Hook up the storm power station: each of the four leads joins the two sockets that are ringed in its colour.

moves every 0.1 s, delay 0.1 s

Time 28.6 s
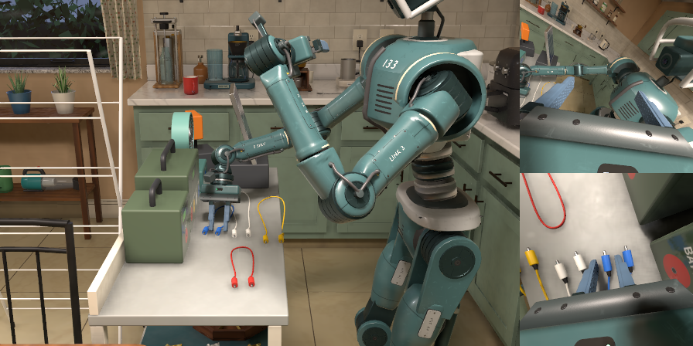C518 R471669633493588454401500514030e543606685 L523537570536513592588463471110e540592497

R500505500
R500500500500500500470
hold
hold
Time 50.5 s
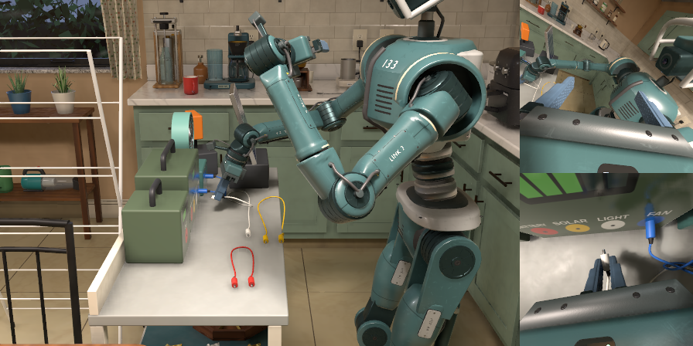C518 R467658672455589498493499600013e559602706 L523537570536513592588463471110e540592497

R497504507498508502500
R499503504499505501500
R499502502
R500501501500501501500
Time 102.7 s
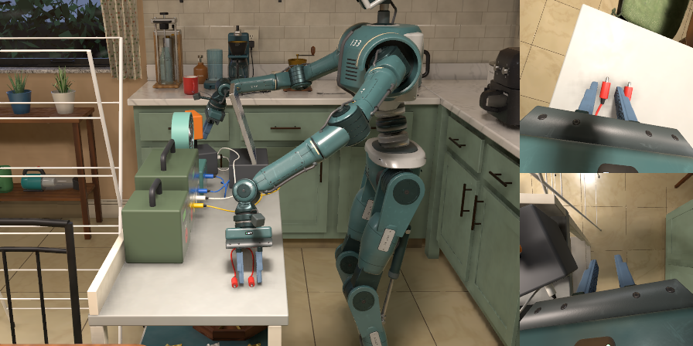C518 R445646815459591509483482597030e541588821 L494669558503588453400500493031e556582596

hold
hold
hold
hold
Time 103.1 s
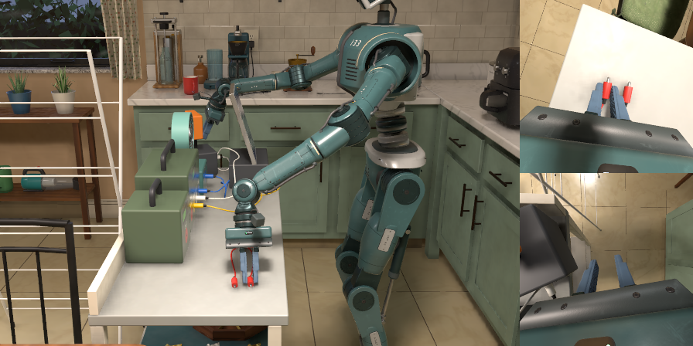C518 R445646815459591509483482597030e541588821 L494669558503588453400500493014e556582596

hold
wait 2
L500493500501501500500
L498483503501504499500
L492472512503513498500
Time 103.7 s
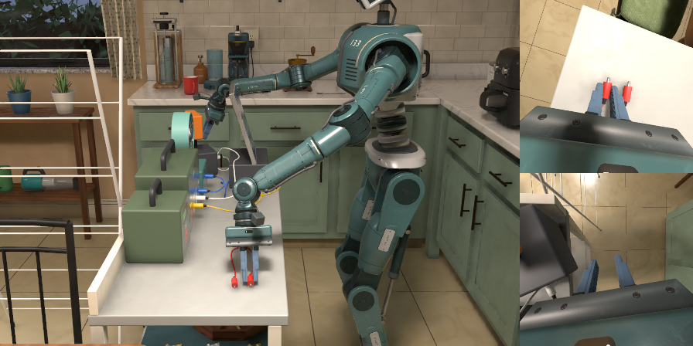C518 R444646815459591509483482597030e541588821 L494666559503588453400501495013e557580594

L487468522504524498500
L484469528504530497500
L481473532503532497500e508483492
L480478534502533497500e504486495
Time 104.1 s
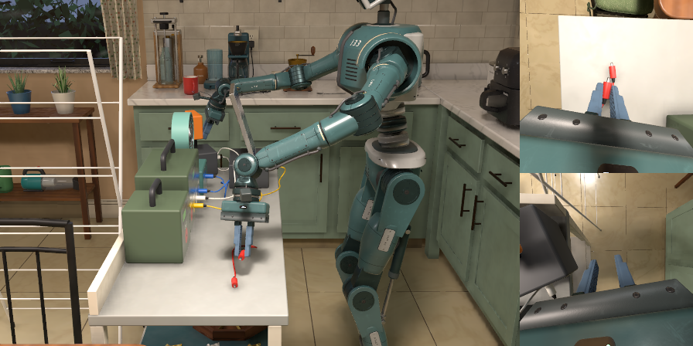C518 R445646815459591509483482597030e541588821 L487653571489591460407504536013e562572590

L480482534501533498500
L480489533499533499500
L481497533497533499500
L481507533495533499500
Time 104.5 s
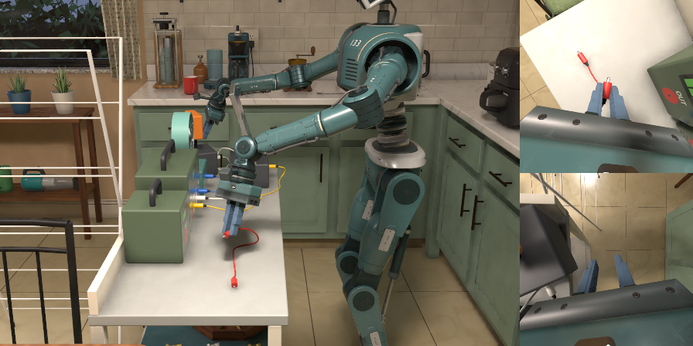C518 R445646815459591509483482597030e541588821 L480648583475591467431507572013e563570589

L481514531494533500500
L483519529493532500500
L485520528493530500500
L487517523493524501500
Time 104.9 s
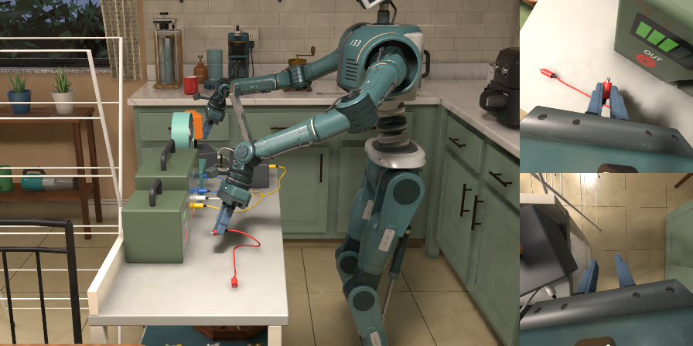C518 R445646815459591509483482597030e541588821 L472654597461588474473516595013e560573591

L490512516494518501500
L494508510496512501500
L497506506498507501500
L498503504499504500500
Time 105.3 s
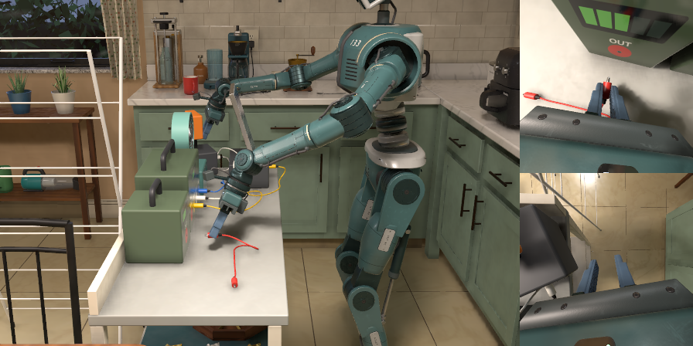C518 R445646815459591509483482597030e541588821 L468659604453586478497524597013e557577594

L498502503499503500500
hold
L500500500
hold
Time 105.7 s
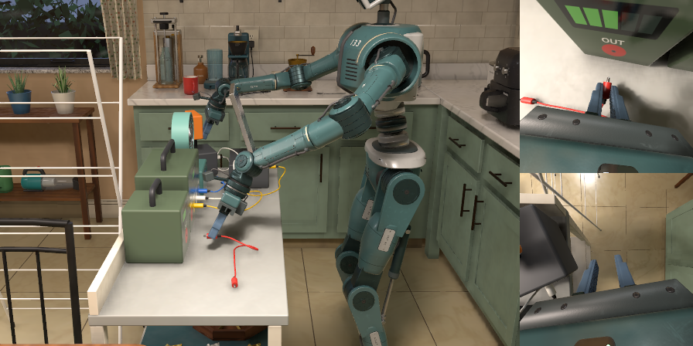C518 R445646815459591509483482597030e541588821 L468660605453586478500524597013e556577594

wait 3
L491499500500501500500
L483498499500502500500e487499507
L478498500500502500500
L478498500500502500500
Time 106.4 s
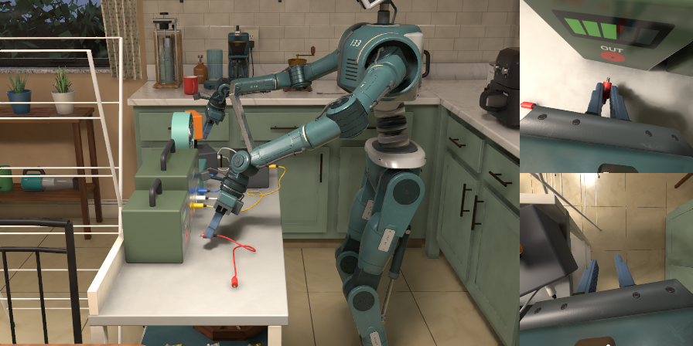C518 R445646815459591509483482597030e541588821 L464659604453586479501524597013e554577595

L482499500
L487499500
L490500500
L490500500
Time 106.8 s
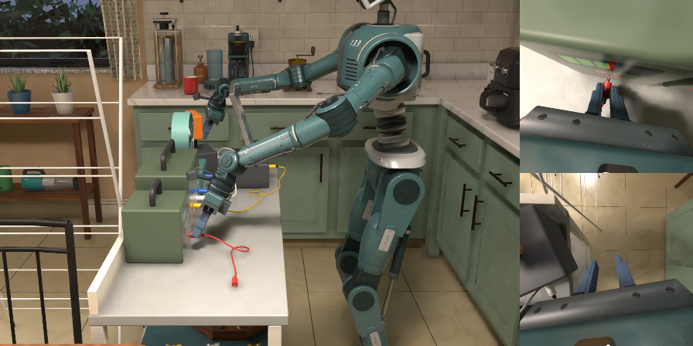C518 R445646815459591509483482597030e541588821 L457659604452586480503524597013e548578600

L488499501
L487499501
L489499501
hold
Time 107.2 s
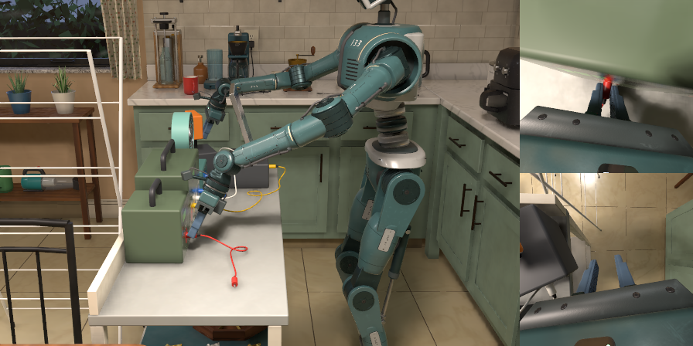C518 R445645815459591509483482597030e541588821 L454659604454586479503525597013e545579602

hold
L496499501
L501499500
L502499501
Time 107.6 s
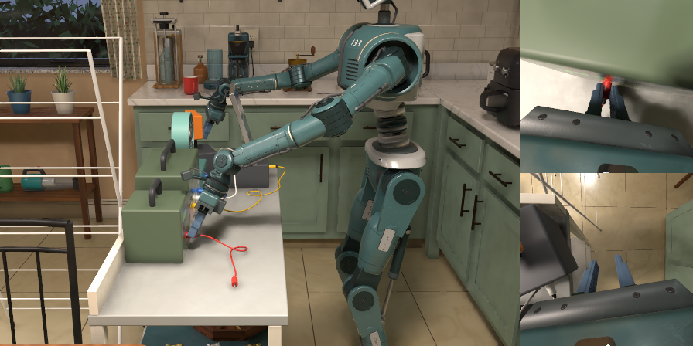C518 R445646815459591509483482597030e541588821 L454659604453586480503525597013e546578601

L502499501
hold
hold
L500499500
hold
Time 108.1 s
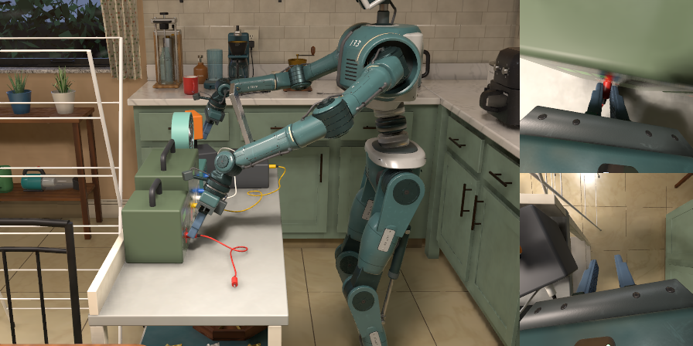C518 R444646815459591509483482597030e541588821 L454659604452586480503524597013e547579601

hold
hold
L500500500
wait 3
L500500500500500500517
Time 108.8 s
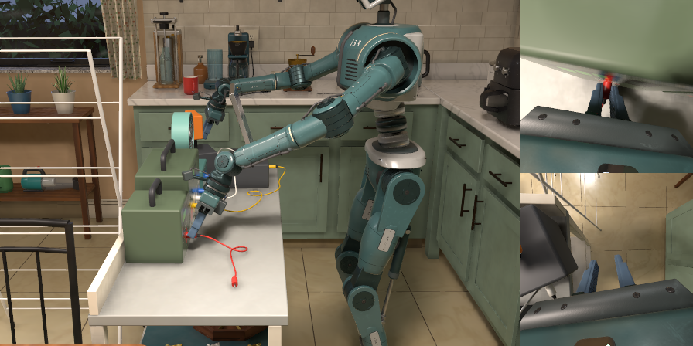C518 R445646815459591509483482597030e541588821 L454659604452586480503524597013e547579601

hold
hold
hold
L501498500
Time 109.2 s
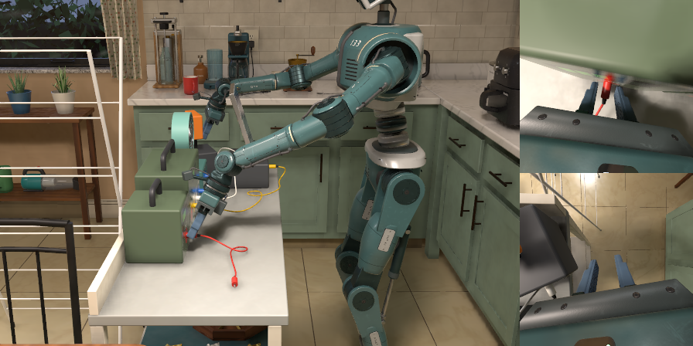C518 R445646815459591509483482597030e541588821 L454659604452586480503524597030e547579601

L505489501501499500500
L510480499502496500500
L516477489505486499500
L521479479508476498505
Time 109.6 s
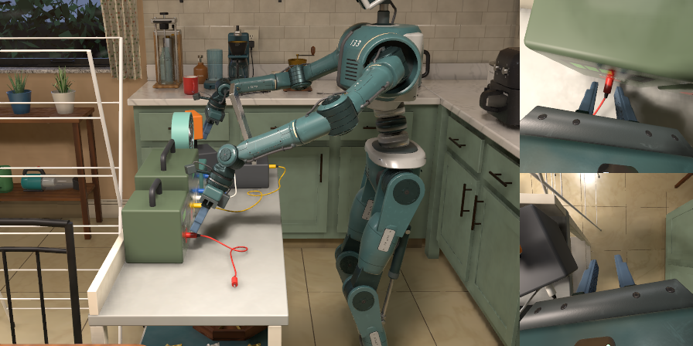C518 R445646815459591509483482597030e541588821 L457653604453586480498522597030e549576598

L522485471509470499500
L522492468508468499506
L523497467507467499500
L523500467506466500500
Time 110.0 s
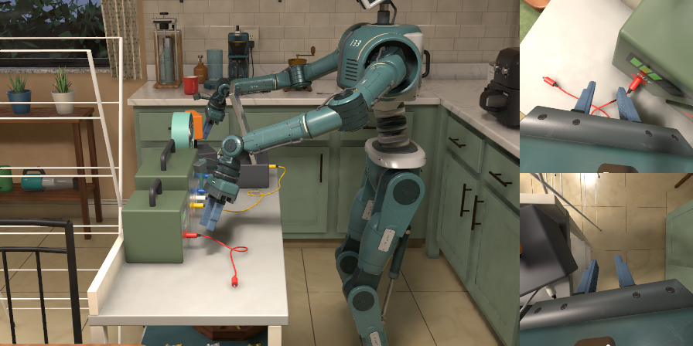C518 R445646815459591509483482597030e541588821 L467648591466590472455510589039e555573593

L522505468504466501500
L521509469502467501500
L520513470501467501500
L519516471500466502503
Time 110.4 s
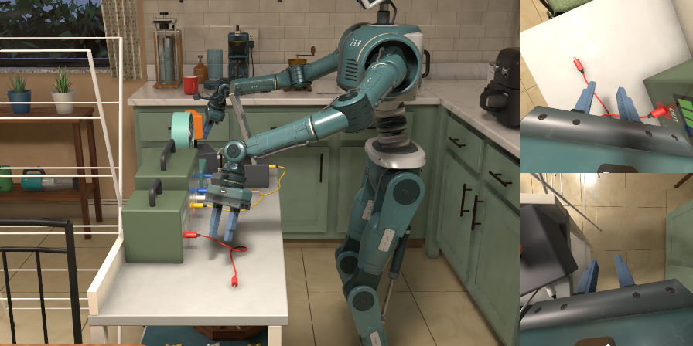C518 R445646815459591509483482597030e541588821 L477651575483591463414504551039e557574592

L518519472498467502500
L517518474497469502500e490507508
L514516480496475502500
L510511485496482502500
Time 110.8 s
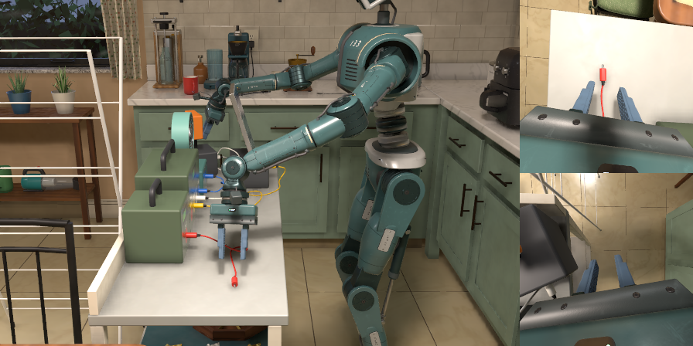C518 R445646815459591509483482597030e541589821 L484658565497590456401502512042e554577595

L507508491498488502500
L504504494499492501500
L502502496499495500500
L501502498499498500500
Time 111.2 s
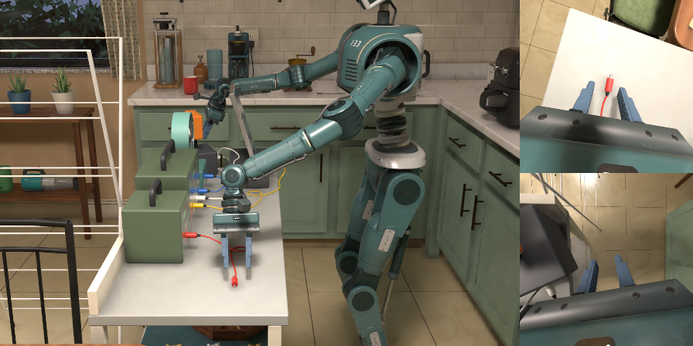C518 R445646815459591509483482597030e541589821 L487661561503588453400500494042e552579597

hold
hold
hold
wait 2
L498502497500500500493
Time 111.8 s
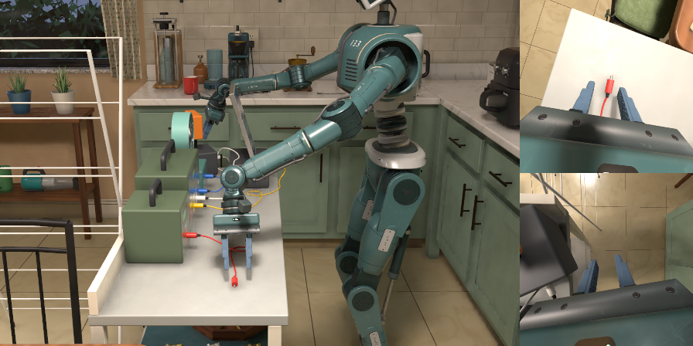C518 R445646815459591509483482597030e541589821 L487661561503588453400500494042e552580597

L495504495500500500490
L495505496
L496504497500501500500
L497503498
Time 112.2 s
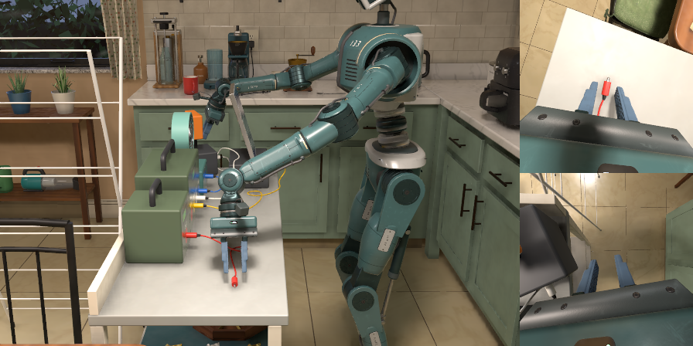C518 R444646815459591509483482597030e541589821 L485663559503588453400500494032e549581600

L498502498
hold
L499501500500500500497
hold
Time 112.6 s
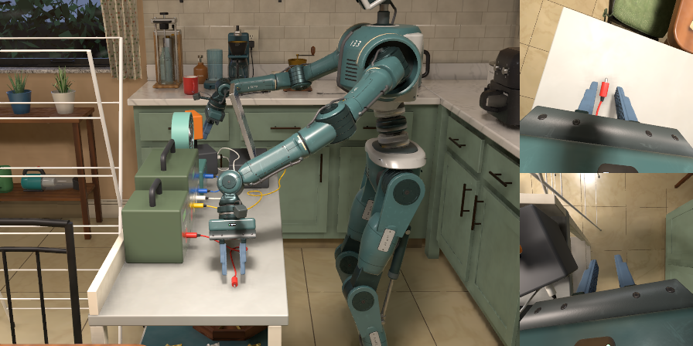C518 R445646815459591509483482597030e541589821 L484664558503588453400500494029e548582601

hold
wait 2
L500505500
L500511500501501501500
L500513500
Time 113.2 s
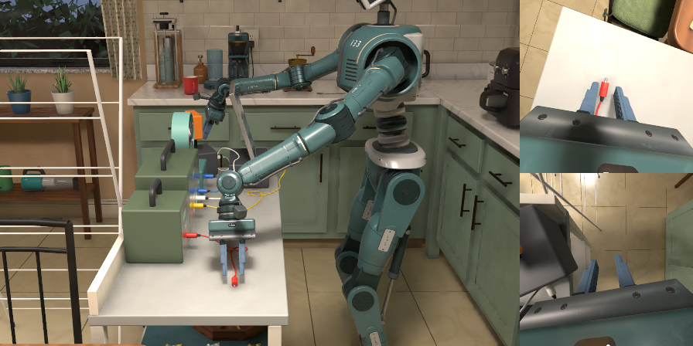C518 R445646815459591509483482597030e541589821 L484665559502588453400500495029e548583602

L501511500
L500508501
L500505500
L500504500
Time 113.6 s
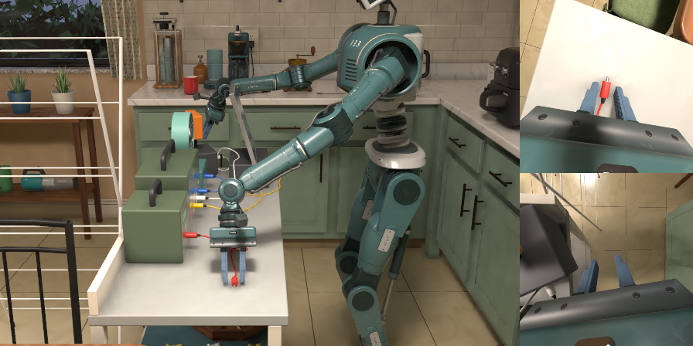C518 R445646815459591509483482597030e541589821 L484669559502589454400499495029e547585604

hold
hold
L500504500500500500471
hold
hold
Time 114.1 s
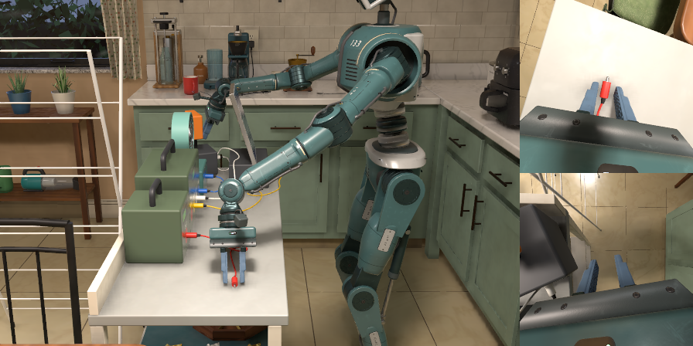C518 R445646815459591509483482597030e541589821 L485669559502588453400500495024e546585604

hold
hold
hold
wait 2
L498494500500501500500
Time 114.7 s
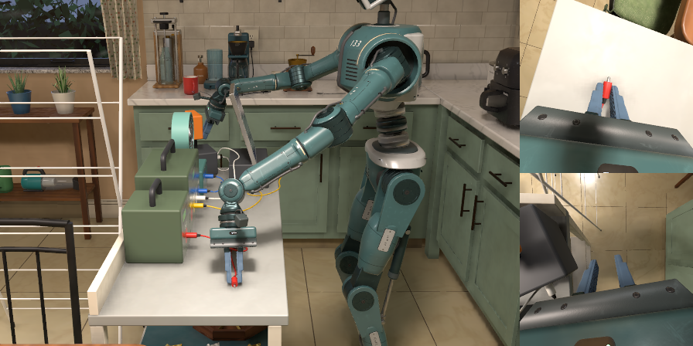C518 R445646815459591509483483597030e541589821 L485669559502588453400500495013e546585604

L497483503501503500500
L496471513503510499500
L493463527506518499500
L490463539507524498500
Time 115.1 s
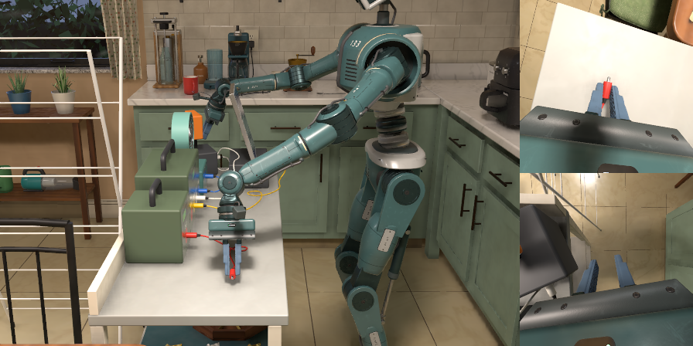C518 R444646815459591509483482597030e541589821 L483662561499589455400500502013e550580599

L488466546507527498500
L487469550506528499500
L487472552505529500500
L486478554504530501500
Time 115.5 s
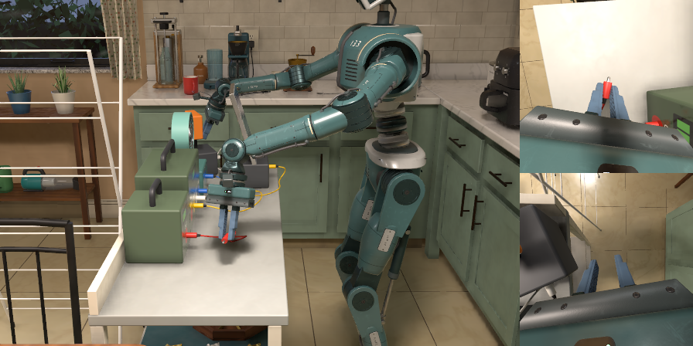C518 R445646815459591509483482597030e541589821 L478646583484593468410500544013e558571591

L486486555503530501500
L485497557502531502500
L485508557501531503500e489504507
L486518555500530504500
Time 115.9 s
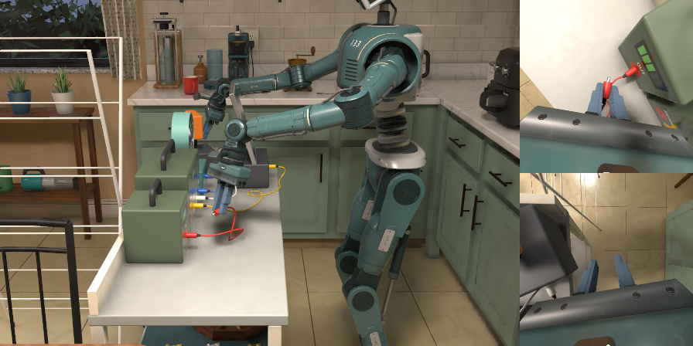C518 R445646815459591509483482597030e541589821 L473641604472594480435497576013e557571592

L486523553499529504500
L488528549498527505500
L489527544497525506500
L491523535497520505500
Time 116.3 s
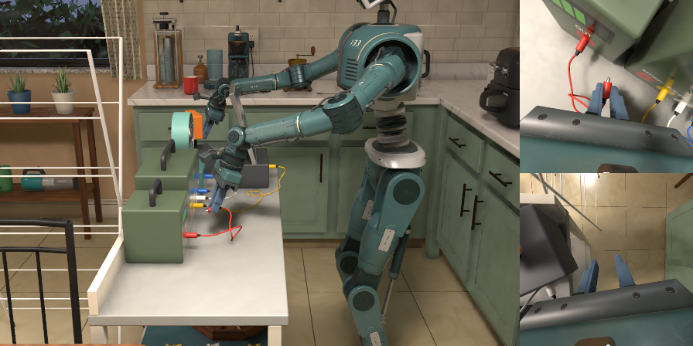C518 R445646815459591509483482597030e541588821 L467652630459591494479497598013e550578598

L494517526498515504500
L496511517499510503500
L497507510499506502500
L498505506499504501500
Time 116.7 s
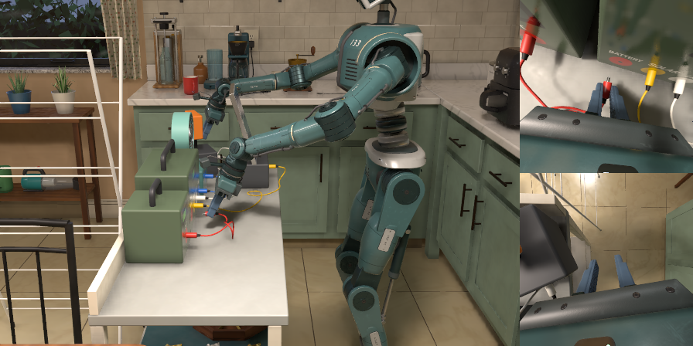C518 R445646815459591509483482597030e541588821 L464659640454589500500499600013e547581602

L499503504
L500501502500501500500
hold
hold
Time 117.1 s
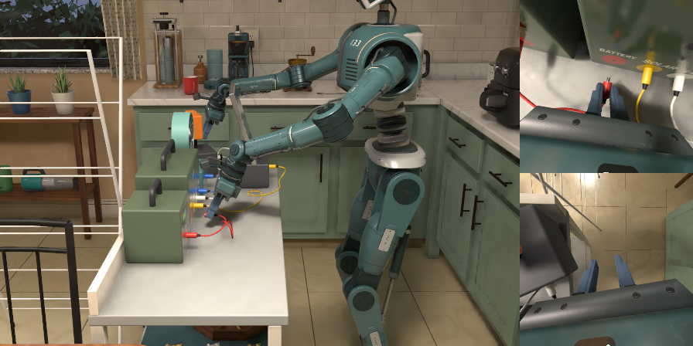C518 R445646815459591509483482597030e541588821 L464660642453588501503500600013e547582602

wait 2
L492499501
L486498501
L484498501
L486498501e490499508
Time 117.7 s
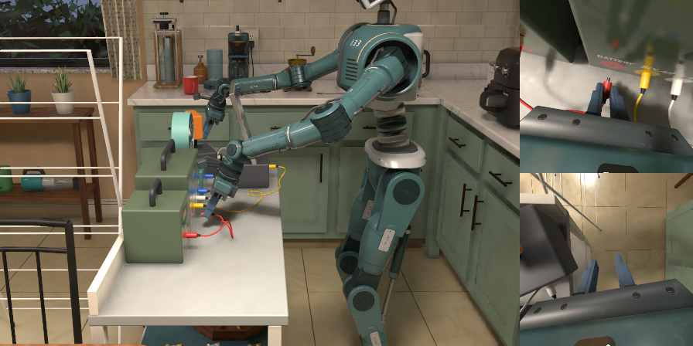C518 R445646815459591509483482597030e541588821 L460659642453588501503500600013e544582605

L489499501e492497506
L491500500
L492500500
L490499500
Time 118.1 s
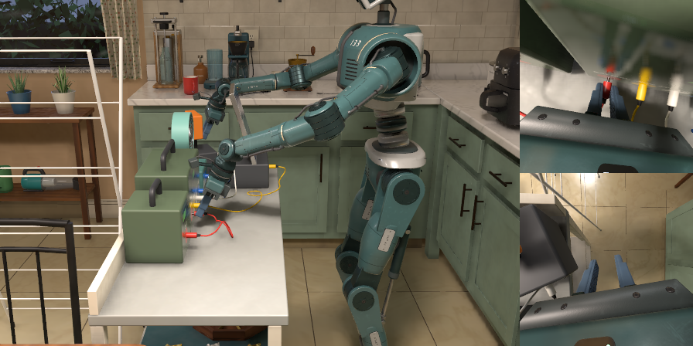C518 R445646815459591509483482597030e541588821 L456659642454589501503500600013e541582607

L487500500
L486500500
L489500500
hold
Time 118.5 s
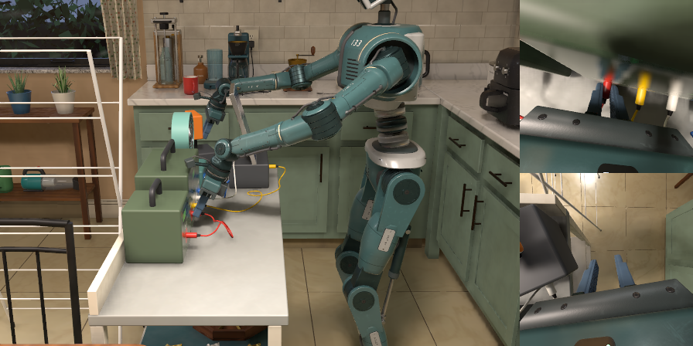C518 R445645815459591509483482597030e541588821 L454659642455589501503500600013e540582609

hold
L496500500
L501500500
L502499500
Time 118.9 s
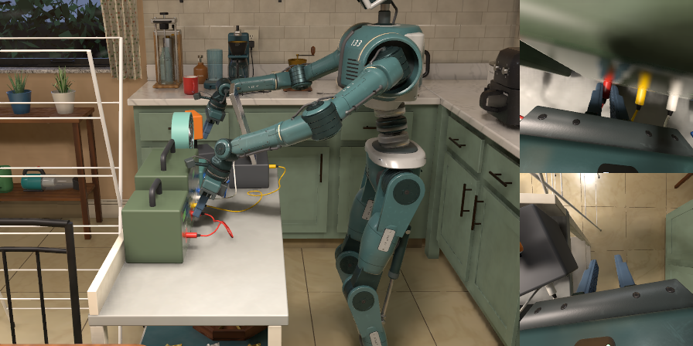C518 R445646815459591509483482597030e541588821 L454659642454589501503500600013e541582608

hold
hold
R505492505 L502499500500500500517
R511483511500500500507 L502498500
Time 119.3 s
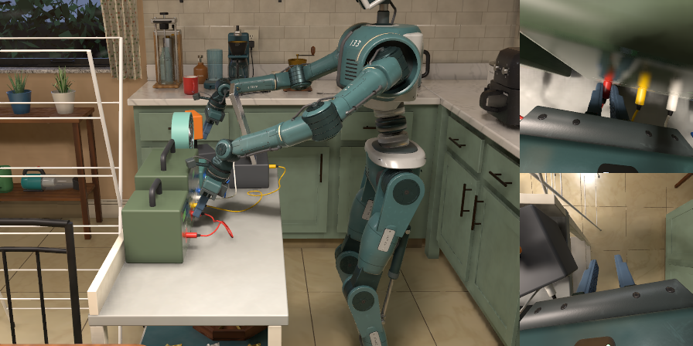C518 R445645815459591509483482597030e542588822 L454659642453589501503500600014e541582608

R519472519 L505490500
R524464525501500500515 L508481500500500500509
R528459529 L518469501
R528459528 L528461502499499500510
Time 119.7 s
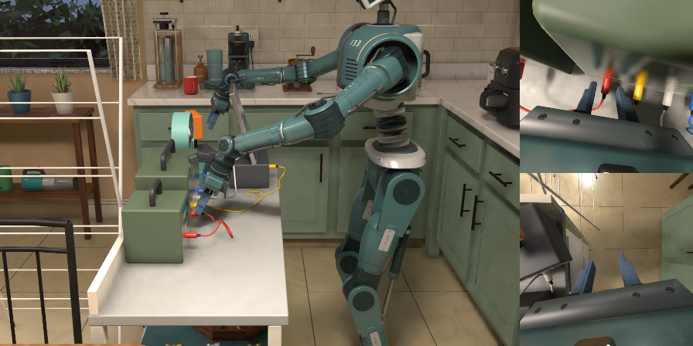C518 R453632824459590510484481597049e552582833 L457653642454589501503500600036e544578603

R523465524499500500500 L535457502497499499500
R517474518 L539456502497500499506
R511483512 L540457503498500499500
R507489507 L538460503498499499500
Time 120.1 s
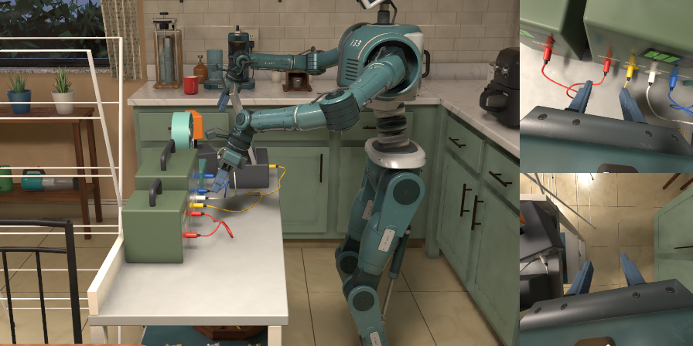C518 R463619833458590510484482597049e559576840 L473634643454589498502503600050e554570593

R504493504 L531468502e516483488
R502496503 L523477501499500499500
L515485501
L510491501
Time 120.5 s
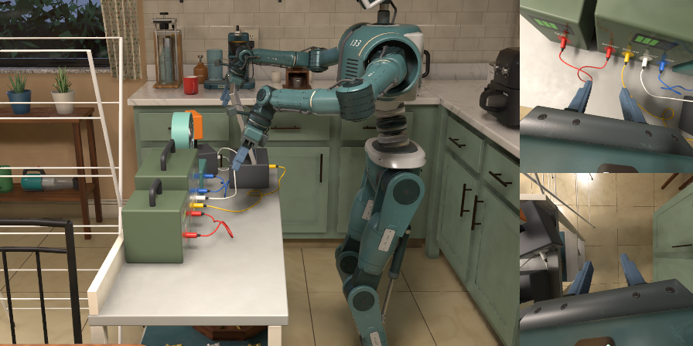C518 R464616835458590510483482597049e561574841 L485622644454589496501505600050e559565589

L506494501500500499500
L503496500
L501498500
R500500500
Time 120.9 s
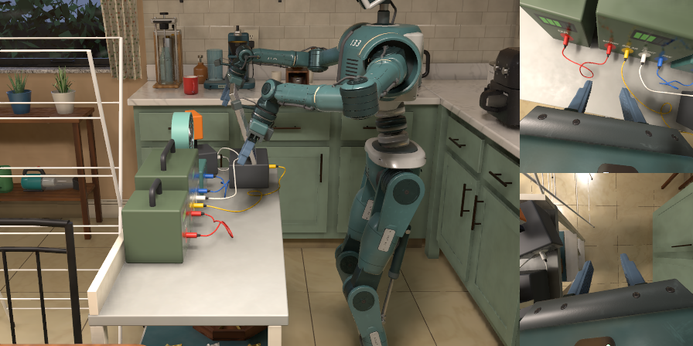C518 R464616835459590510483482597049e561574841 L487619644455589496501505600050e560564589

hold
hold
hold
hold
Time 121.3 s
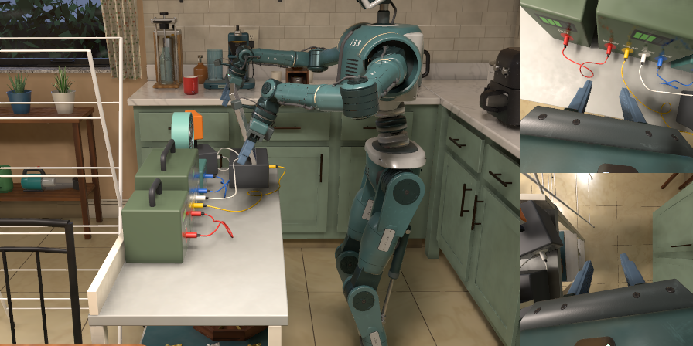C518 R464616835459590510483482597049e561574841 L487619644455589496501505600050e560564589

hold
hold
hold
hold
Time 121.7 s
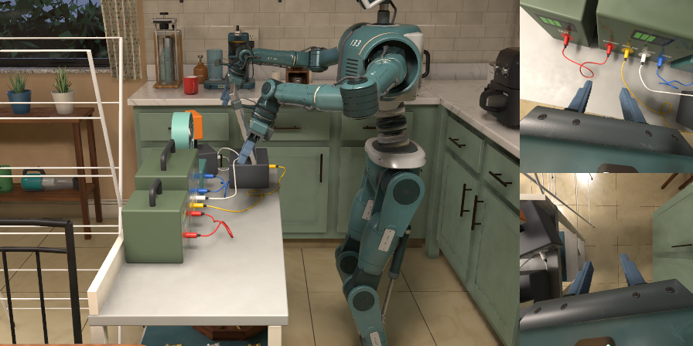C518 R464616835459590510483482597049e561574841 L487619644455589496501505600050e560564589

done
